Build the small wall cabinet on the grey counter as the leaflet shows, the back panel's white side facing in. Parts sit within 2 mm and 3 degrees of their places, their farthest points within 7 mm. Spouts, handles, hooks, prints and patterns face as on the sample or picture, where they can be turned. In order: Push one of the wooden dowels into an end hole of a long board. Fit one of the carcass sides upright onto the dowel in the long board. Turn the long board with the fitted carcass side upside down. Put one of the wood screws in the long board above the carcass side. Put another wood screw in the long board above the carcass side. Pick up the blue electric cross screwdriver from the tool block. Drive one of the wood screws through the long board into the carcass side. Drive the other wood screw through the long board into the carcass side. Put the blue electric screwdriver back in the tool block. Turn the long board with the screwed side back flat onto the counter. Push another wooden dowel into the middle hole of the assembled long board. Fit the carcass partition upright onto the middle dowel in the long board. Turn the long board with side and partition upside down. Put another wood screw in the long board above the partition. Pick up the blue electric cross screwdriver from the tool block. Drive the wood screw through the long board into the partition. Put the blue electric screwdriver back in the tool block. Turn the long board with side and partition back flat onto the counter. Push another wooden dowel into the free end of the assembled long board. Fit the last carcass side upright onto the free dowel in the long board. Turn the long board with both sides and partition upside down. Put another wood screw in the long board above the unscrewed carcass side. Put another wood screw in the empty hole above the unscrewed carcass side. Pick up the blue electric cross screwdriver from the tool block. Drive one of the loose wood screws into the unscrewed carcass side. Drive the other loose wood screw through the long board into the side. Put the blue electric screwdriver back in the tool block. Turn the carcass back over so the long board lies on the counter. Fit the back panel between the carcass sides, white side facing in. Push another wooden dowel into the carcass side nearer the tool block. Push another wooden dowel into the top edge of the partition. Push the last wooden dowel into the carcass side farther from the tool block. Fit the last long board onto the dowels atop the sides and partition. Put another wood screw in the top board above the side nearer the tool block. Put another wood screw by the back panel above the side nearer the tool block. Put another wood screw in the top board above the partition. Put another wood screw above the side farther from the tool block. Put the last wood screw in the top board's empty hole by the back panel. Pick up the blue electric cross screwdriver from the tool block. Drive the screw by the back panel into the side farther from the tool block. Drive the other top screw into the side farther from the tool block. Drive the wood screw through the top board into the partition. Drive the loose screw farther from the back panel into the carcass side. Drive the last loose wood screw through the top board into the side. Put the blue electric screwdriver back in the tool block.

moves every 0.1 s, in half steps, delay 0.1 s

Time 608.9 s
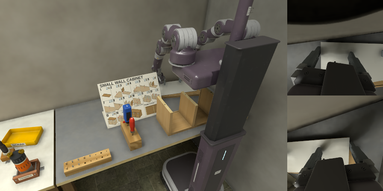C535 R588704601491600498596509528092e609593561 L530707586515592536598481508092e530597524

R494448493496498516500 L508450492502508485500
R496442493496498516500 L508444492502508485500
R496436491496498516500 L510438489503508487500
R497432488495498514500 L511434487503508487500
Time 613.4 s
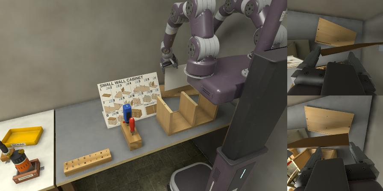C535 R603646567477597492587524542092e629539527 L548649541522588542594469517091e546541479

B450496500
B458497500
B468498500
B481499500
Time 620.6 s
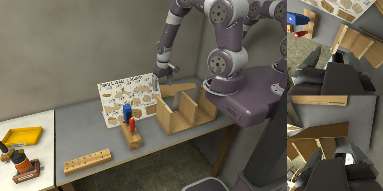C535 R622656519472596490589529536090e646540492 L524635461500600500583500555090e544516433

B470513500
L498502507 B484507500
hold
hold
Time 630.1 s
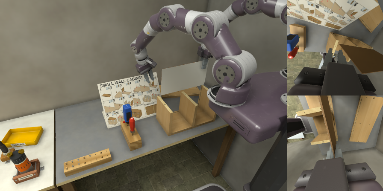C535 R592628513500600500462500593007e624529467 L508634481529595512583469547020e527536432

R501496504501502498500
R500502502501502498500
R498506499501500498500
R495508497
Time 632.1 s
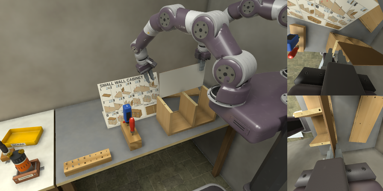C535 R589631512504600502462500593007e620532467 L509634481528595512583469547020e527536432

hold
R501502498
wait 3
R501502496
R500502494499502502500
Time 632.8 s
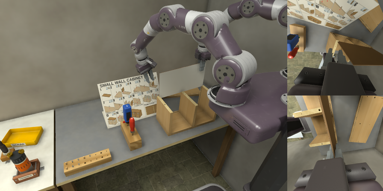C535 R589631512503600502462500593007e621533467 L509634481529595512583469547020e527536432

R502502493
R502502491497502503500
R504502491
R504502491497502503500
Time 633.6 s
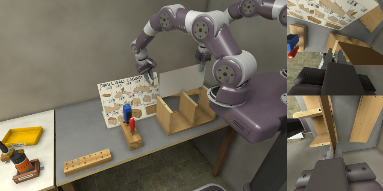C535 R590632512503600502463499593007e621532467 L509634481529595512583469547020e527536432

R502502500497500505500
R500502500
hold
R500498498499500502500
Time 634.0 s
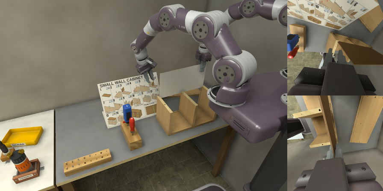C535 R590633512502600501463500593007e621533468 L509634481529595512583469547020e527536432

hold
hold
R501504498
R501512498
R504522499499500504500
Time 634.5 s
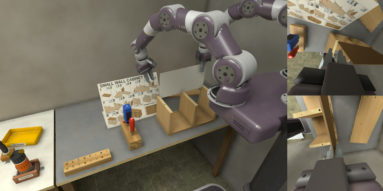C535 R590633512501600501463500593007e621533468 L509634481529595512583469547020e527536432

R504530499497500505500
R504542499
R501554498
R501564496
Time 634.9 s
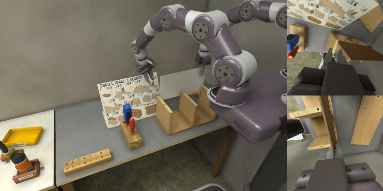C535 R590641512500600500463500593007e621538470 L509634481528595512583469547020e527536432

R501570496
R501572496
R501572496
R499570496
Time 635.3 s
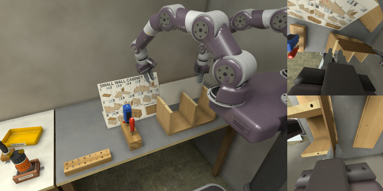C535 R590656513500600500463500593007e619550473 L509634481528595512583470547020e527536432

R499568496
R499556494
R499540494
R499526496
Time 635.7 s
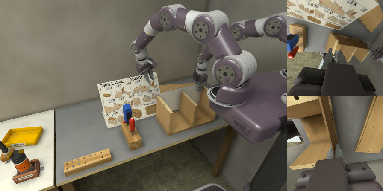C535 R590671513499600500463500593007e618562475 L509634481528595512583470547020e527536432

R499520496
R499514494
R499508494
hold
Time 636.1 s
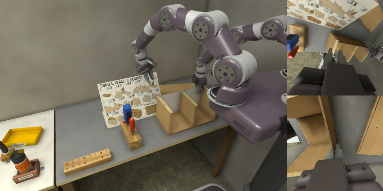C535 R590676513499600500463500593007e617567475 L509634481528595512583470547020e527536432

R499502494
hold
hold
R501500496500500500519
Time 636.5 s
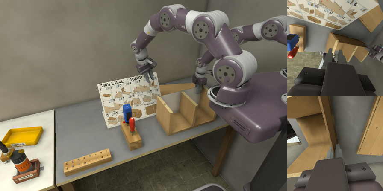C535 R590676513499600500463500593007e617567475 L509634481528595512583470547020e527536432

R501498498
R502496500
hold
hold
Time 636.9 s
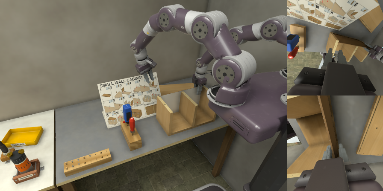C535 R590676513499600500463500593026e617567475 L508634481529595512583469547020e527536432

hold
hold
hold
R502488500 L498502482499500502500
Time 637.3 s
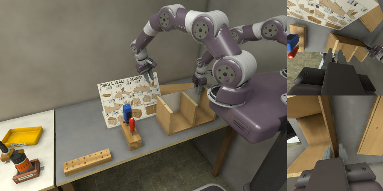C535 R590676513499600500463500593026e617567475 L509634481529595512583469547020e527536432

R502476500 L494506460499502504500
R503458497 L487512433498504509500
R503442497 L479518408497504511500
R511434495500508500500 L470524390495506514500
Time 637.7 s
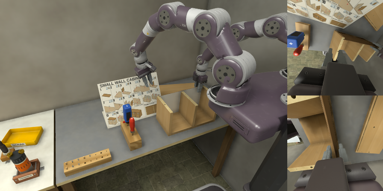C535 R590670513499600500463500593026e618562475 L506637471524596510585474546020e527534429

R521434493500518498500 L464530381494506516500
R541442490500534498500 L458536383494506516500
R563450486498550500500 L452540384494506516500
R578456482498564500500 L446542386492508517500
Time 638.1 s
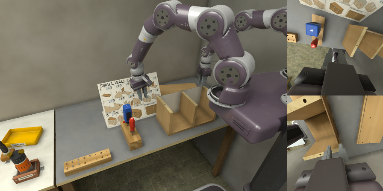C535 R597657511500600501481499598026e621549473 L496644446514599506589484543020e523531418

R590460479500574498500 L443544389492508517500
R593464477500576498500 L441550397494506516500
R593464477500578498500 L439558404495504514500
R591464477498578499500 L435568423496502509500
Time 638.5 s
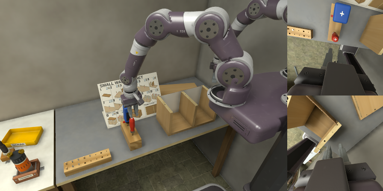C535 R615648506499600501535500594026e632535471 L483655423504600502592496539020e515537408

R593464477498580499500 L431582439496500507500
R591466477500578498500 L427592455497500505500
R590466479500576498500 L427596465
R586468480498570499500 L433590470
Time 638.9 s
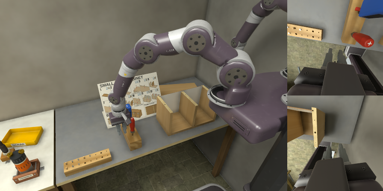C535 R634641501499600501581500559026e644525468 L468674411502600500592498538020e504555400

R578470482498564499500 L439582472
R558478485500548498500 L456558480
R539486490500530498500 L474536486
R521494495500516498500 L486518493
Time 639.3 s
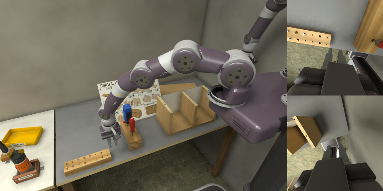C535 R648635498499600500598500521026e653519464 L456689406501600500592499538020e500578396

hold
R504500499500500500500
hold
hold
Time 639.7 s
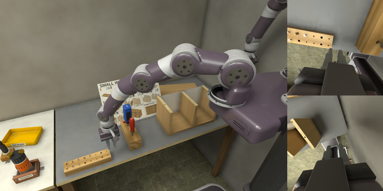C535 R650635497500600500599500517026e654518463 L455691406500600500592500538020e500582395

B500501500
B502508500
B505521500
B508535500
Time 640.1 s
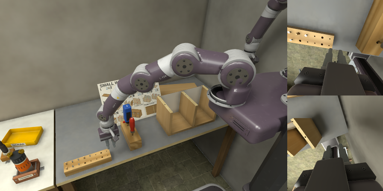C535 R648635497499600500599501517026e650518463 L452690406500600500592500538020e496582395

B510545500
B512551500
B512553500
B511549500
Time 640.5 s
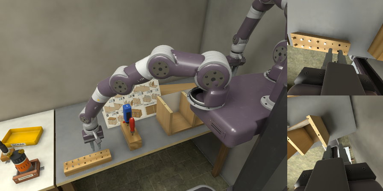C535 R627635494500600500599500517026e635518460 L432691403500600500592500538020e481582393

B509539500
B507527500
B503513500
hold
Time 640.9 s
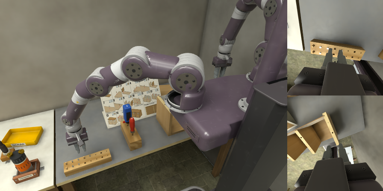C535 R611635491500600500599500517026e618518458 L416692400501600500592499538020e463581390

hold
hold
hold
hold
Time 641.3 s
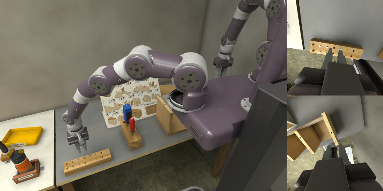C535 R613635492500600500599500517026e617518458 L418691401500600500592500538020e462581390

hold
hold
hold
L506494499
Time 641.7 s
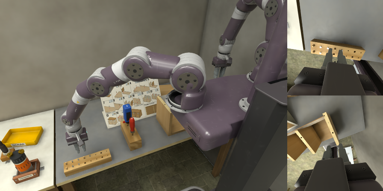C535 R611635492500600500599500517026e616518458 L416691400500600500592500538020e462582390

L505496497
L505496495
L505496495500498500500
hold
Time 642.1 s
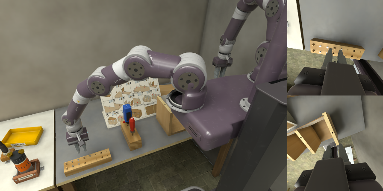C535 R612635492500600500599500517026e616518458 L417691400500600500592500538020e462581390

hold
hold
hold
hold
L501510498
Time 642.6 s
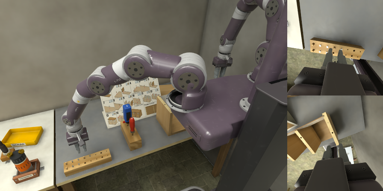C535 R612635492500600500599500517026e616518458 L417691400500600500592500539020e462580389

L503522495
L505532495
L503538495
L503538497
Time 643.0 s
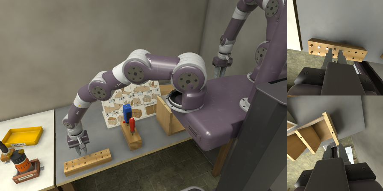C535 R612635492500600500599500517026e616518458 L418696399501600500592499539020e462585389

L501530498
L502522500
L502514500
L502506500
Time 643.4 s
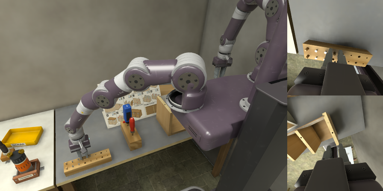C535 R612635492500600500599500517026e616518458 L418703399501600500592499539020e464595388

hold
hold
hold
L503496497500500502480
hold
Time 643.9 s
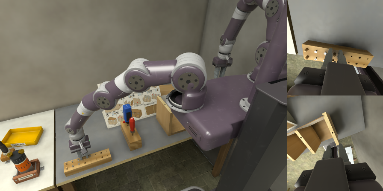C535 R612635492500600500599500517026e616518458 L418704399500600500592500539020e465596388

L502498500
hold
hold
hold
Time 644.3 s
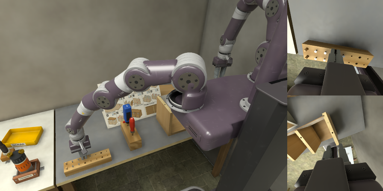C535 R612635492500600500599500517026e616518458 L418704399500600500592500539006e465595388

hold
L502492500500500500500
L502486500
L502478500
L504468499
L504452499
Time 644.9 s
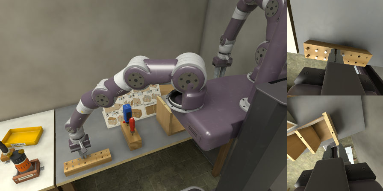C535 R612635492500600500599500517026e616518458 L418701399500600500592500539006e464592389

L508438500
L517420502
L529404507
L546404517
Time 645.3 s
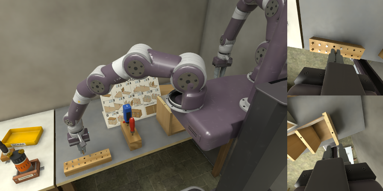C535 R612635492500600500599500517026e616518458 L419689399499600500592501539006e462576389

L562408532
L580420546
L591432558
L597442566
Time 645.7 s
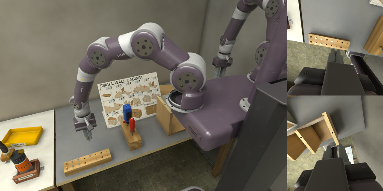C535 R612635491500600500599500517026e616518458 L431670405499600500592501539006e467553394

L600448568
L600448568501502498500
L602448569
L602448569
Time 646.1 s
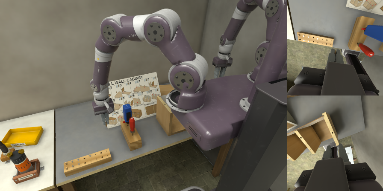C535 R612635492500600500599500517026e616518458 L452658420498600500592502539006e479537404

L600450568
L600452570
L602458567
L603472567
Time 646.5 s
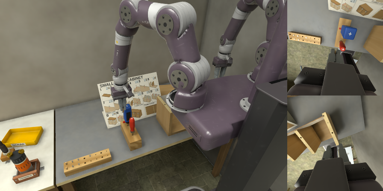C535 R612635492500600500599500517026e616518458 L473647434498600500592502538006e495526413

L603492565
L605510564
L609524563
L609530563
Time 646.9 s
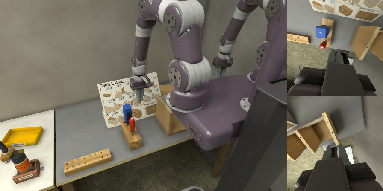C535 R612635492500600500599500517026e616518457 L496645448498600499592502538006e509524422

L608532561
L599530556
L586526546
L562518532
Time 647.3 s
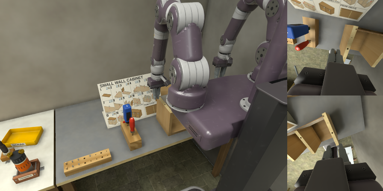C535 R612635492500600500599500517026e616518457 L518652461499600499592502538006e524531432

L538512521
L517506510
hold
hold
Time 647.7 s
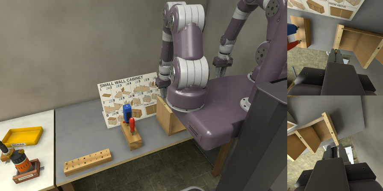C535 R612635492500600500599500517026e616518457 L528655466499600500592501538006e530534436

hold
hold
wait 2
L497498497
hold
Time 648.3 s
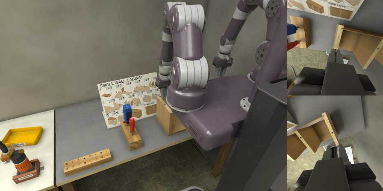C535 R612635492500600500599500517026e616518457 L528655466499600500592501538006e530535436

hold
hold
L504500493
L510500489
L512500489
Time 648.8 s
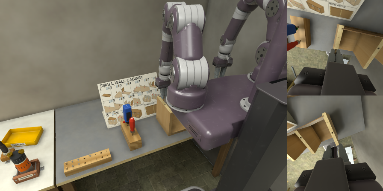C535 R612635492500600500599500517026e616518457 L528655466500600500592501538006e530534436

L510500489
L504500493
hold
hold
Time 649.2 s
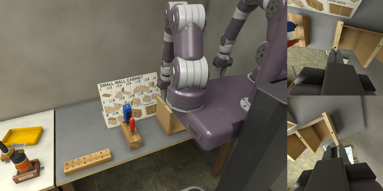C535 R612635492500600500599500517026e616518457 L530655464499600500592501538006e531534435

hold
hold
L501512498
L504524499
L504526499
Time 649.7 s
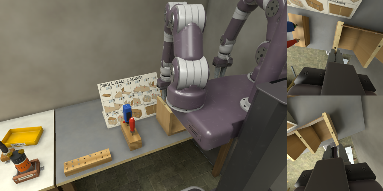C535 R612635492500600500599500517026e616518457 L530656464499600500592501538006e531535436

L501522498
L500516498
L498510499
L498508499
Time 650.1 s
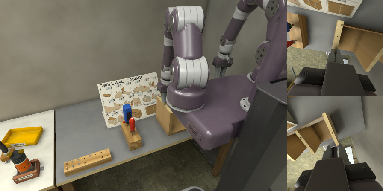C535 R612635492500600500599500517026e616518457 L530662464499600500592501538006e531540438

L500508498
L501506498
hold
hold
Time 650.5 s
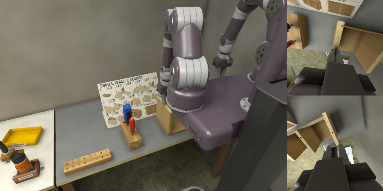C535 R612635492500600500599500517026e616518458 L530663464500600500592500538006e531541438

R500498498 L501506498
L501510498
L501512498
L501514498
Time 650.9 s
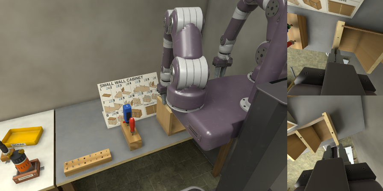C535 R612635492500600500599500517026e616518458 L530664465500600500592501538006e531541438

hold
hold
hold
L501502498500502500510
L501500498500502500508
